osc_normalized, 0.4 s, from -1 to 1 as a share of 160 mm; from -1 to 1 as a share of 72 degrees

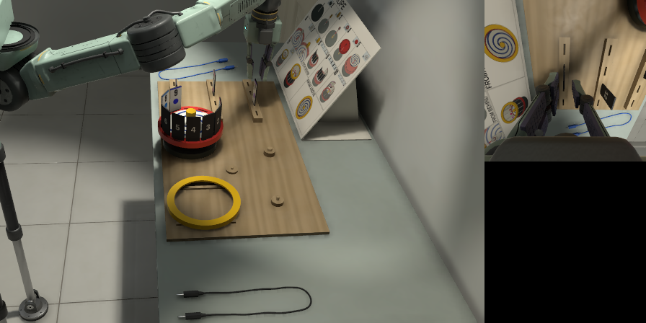R 799 125 121, -1 0 -100, -100 -2 1, 22. Base. Camera 510 -1135 826, 17 77 -61, 99 -15 9

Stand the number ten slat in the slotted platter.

[0.012, 0.007, -0.002, -0.005, -0.001, -0.015, 0.63, 0.000, 0.000, 0.000]
